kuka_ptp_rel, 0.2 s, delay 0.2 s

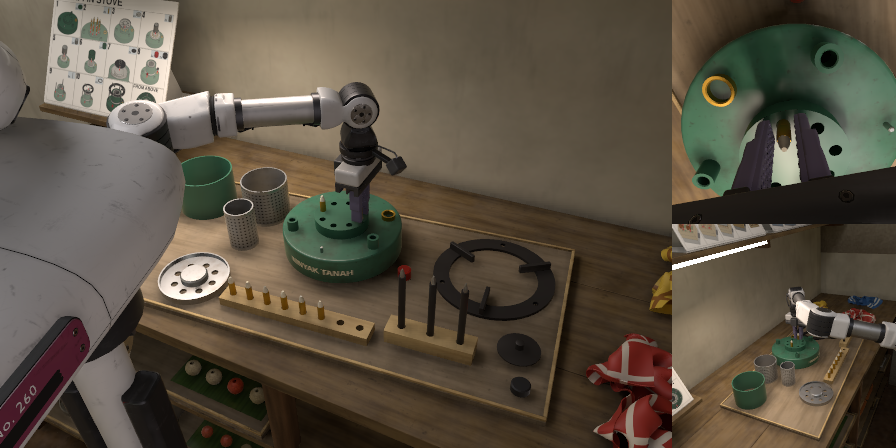R joints -19 104 94 87 76 88 36, 752 -236 109, -1 1 -100, -98 22 1, 19. Torso joints 560. Base. Camera -163 -446 779, 77 22 -60, 23 -97 -5

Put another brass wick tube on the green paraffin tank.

PTP_REL {A1 0.00, A2 0.85, A3 -0.79, A4 -0.39, A5 -0.80, A6 0.92, A7 0.21}
